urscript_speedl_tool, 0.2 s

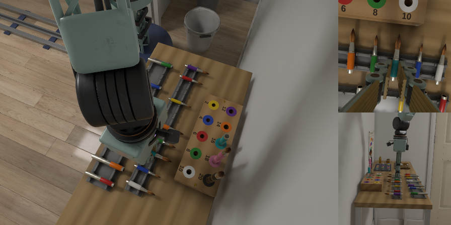R -62 577 126, 2 100 -2, -41 -1 -91, 13. Camera 1427, -1 92 39, 100 1 0

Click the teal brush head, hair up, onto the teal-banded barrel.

speedl(in_tool([-0.008, -0.046, -0.105, 0.02, 0.64, 0.00]), a=5)
rq_move(245)
